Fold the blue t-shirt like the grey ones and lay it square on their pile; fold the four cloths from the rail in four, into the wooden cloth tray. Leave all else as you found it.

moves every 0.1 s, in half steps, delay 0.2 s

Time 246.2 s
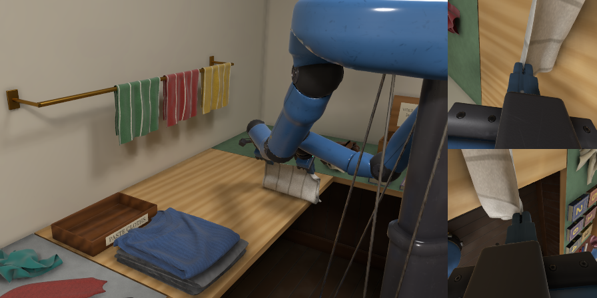C519 R595662642534578553542437565002e633620556 L558662666534578553458563435003e550606558

R484528474499500501500 L484530474
R488522481 L488520481499500501500
R495512488 L493510490
hold
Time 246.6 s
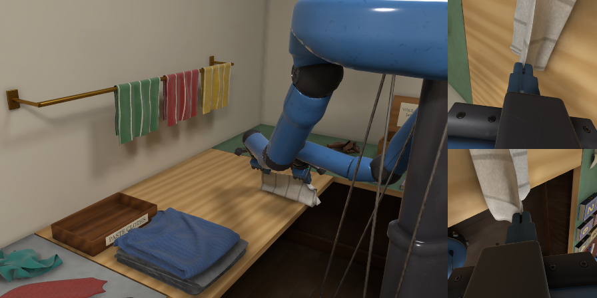C519 R591669636534578552543438566002e632620553 L553669660534578552458562434003e548610552

hold
hold
hold
hold
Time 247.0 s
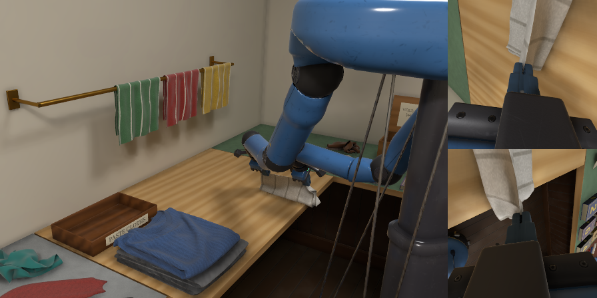C519 R591670635533579552543438566002e632621552 L553670659534579552457562434003e548611551

R496506493 L496506493
R492516486497500500500 L492516486
R487524474 L488526475
R483528467 L483530467499500501500
R483532464499500501500 L480532464
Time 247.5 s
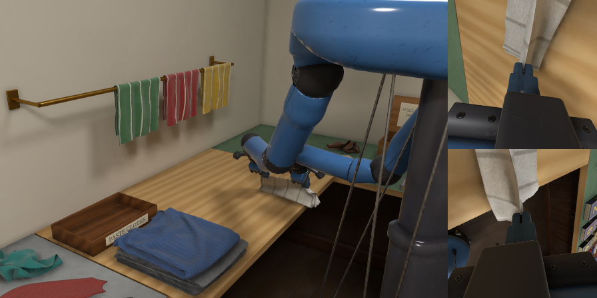C519 R589672633533579551543439567002e632620552 L552672657534579552457562434003e548612550

R482530462 L480532464
R482528462 L482530462500500503500
R482528462499502501500 L482528462
R482526460 L480526461
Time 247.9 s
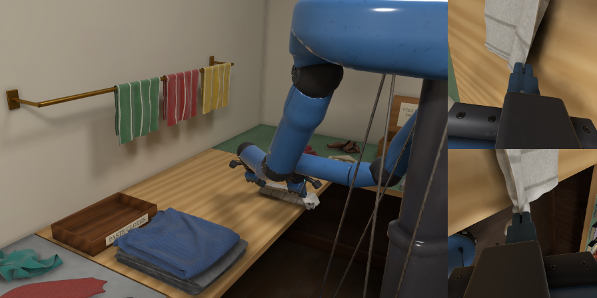C519 R585679625533580551543439567002e631621550 L548679649533579551457561433003e547615544

R482524460 L480524461
R479522460 L479524460
R479520460 L479520460
R479516457 L479516460
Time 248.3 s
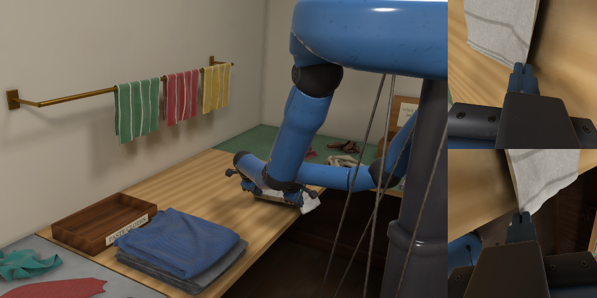C519 R581685616533580550544440567002e629621547 L543685641532580551457560433003e547619537

R479512457 L478512458
R482506465 L482508465
R488502475 L487504477
R493502487 L492500488
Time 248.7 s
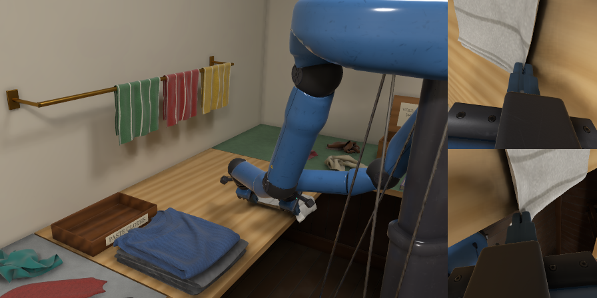C519 R576688607533580550544440567002e627621544 L538689631532580551457560433003e547623529

hold
L500500500
hold
hold
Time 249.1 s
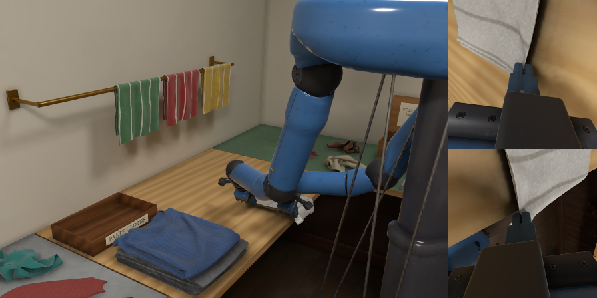C519 R575689605533580550544440567002e626620543 L537689629532580551457560433003e547624527

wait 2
R496498498 L496500498
R490498495 L489500497
R485500495 L485500495
R480500494500498500500 L480500494
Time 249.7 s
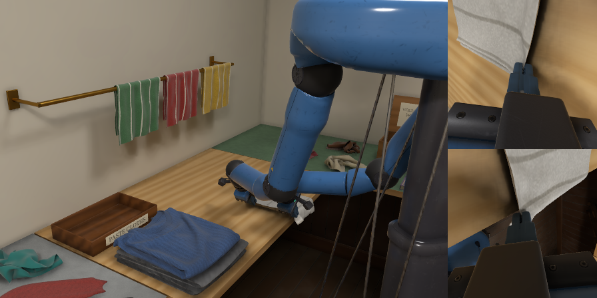C519 R574689605533580550544440567002e625620543 L537689629532580551457560433003e547624527

R479500492 L479500492
R479500492 L479500492499500499500
R483500494 L483500494
R490500495 L489498497
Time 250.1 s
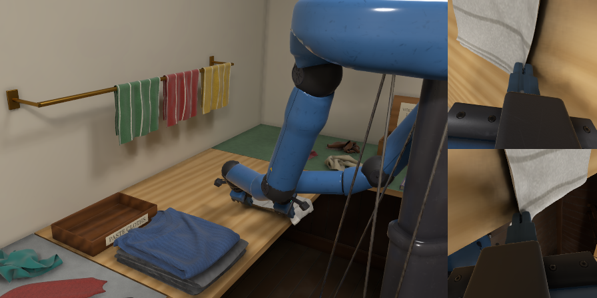C519 R570689603532580551543440567002e622618544 L533689628532580551457560433003e545623527

L494498500
R499498499
hold
hold
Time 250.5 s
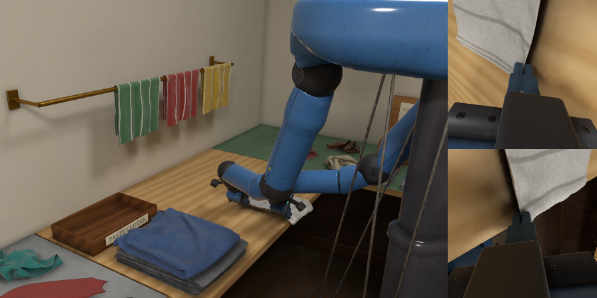C519 R568689602532580551543440567002e619617544 L530689627533580551457560433003e544623527

hold
hold
R500500500500500500513 L500500500499500501513
hold
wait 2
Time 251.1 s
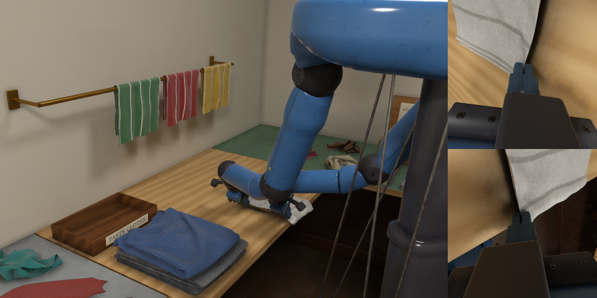C519 R568689602532580551543440567002e619617544 L530689627533580550457560432003e544623527

hold
hold
hold
hold
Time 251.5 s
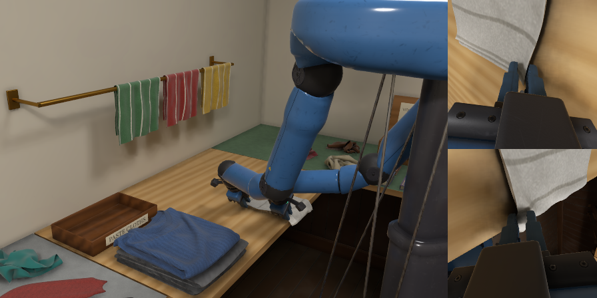C519 R568689602532580550543440567015e619617544 L530689627533580550457560432016e544623527

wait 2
R493486490 L493486490
R487470480500498500500 L487470480
R491460481497490500500 L487460477500492500500
R502458493497482500500 L491456476499482501500
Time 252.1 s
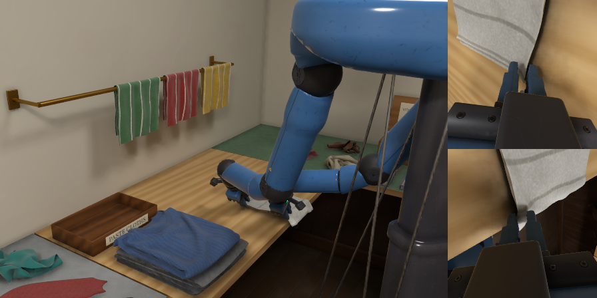C519 R567687601532580551543440567015e619617544 L529687626533580550457560432016e544623526

R518460508496476501500 L502458476496474501500
R532460522496468501500 L514462476496468501500
R545464532496466501500 L521466475496466501500
R551470535496466501500 L526470476494464503500
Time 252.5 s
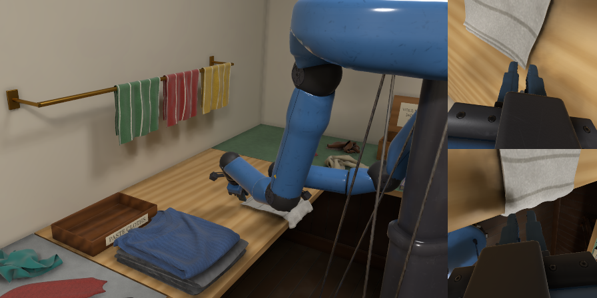C519 R568678601524582552533443575015e626621541 L528678620524582553467558425016e548626518

R551478535496466501500 L529476476494464503500
R550484536496464501500 L532482476496466501500
R544492533501466501500 L533492477500466500500
R538498533507466502500 L535498482504466502500
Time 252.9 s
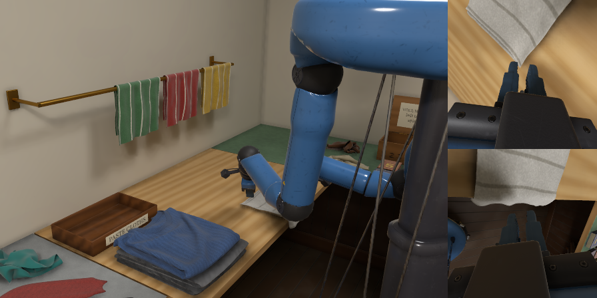C519 R579672608508584553512446583015e642627538 L534672614508584554488554417016e554629508

R534500531510466502500 L538500482510466502500
R531500531511468503500 L540500479513468502500
R530502529513468505500 L543502479514468503500
R530504529514468503500 L545504481514468503500
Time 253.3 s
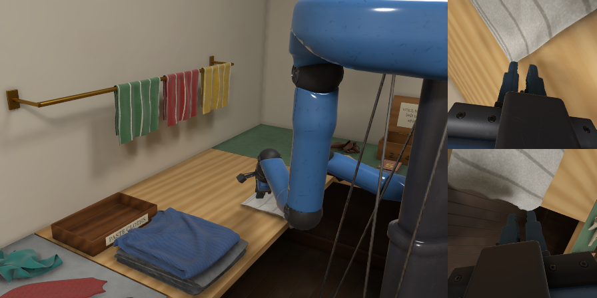C519 R587671615492582557491442581015e654629533 L542671610492581558509558419016e558630499

R530506529513468502500 L547508481511468503500
R526506528511466503500 L549508479510466502500
R524508526513466505500 L550508481513466502500
R525510524514468503500 L549510479513466502500
